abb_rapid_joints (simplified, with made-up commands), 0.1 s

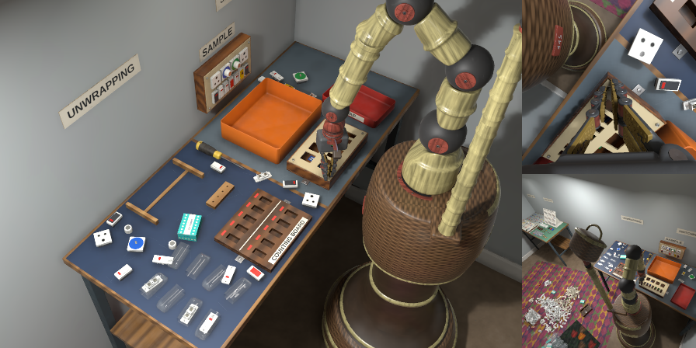R joints 9 -4 44 125 0 15 59, 333 -48 63, -1 0 -100, 93 36 -1, 8. Torso joints 253. Base. Camera 248 1228 1474, 16 -64 -75, -97 -24 0
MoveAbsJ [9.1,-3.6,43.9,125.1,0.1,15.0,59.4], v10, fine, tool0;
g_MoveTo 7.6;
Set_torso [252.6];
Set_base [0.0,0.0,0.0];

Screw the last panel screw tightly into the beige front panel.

MoveAbsJ [9.7,-4.0,43.9,125.7,1.3,14.3,88.1], v30, fine, tool0;
g_MoveTo 0.4;
Set_base [0.1,-0.3,0.0];
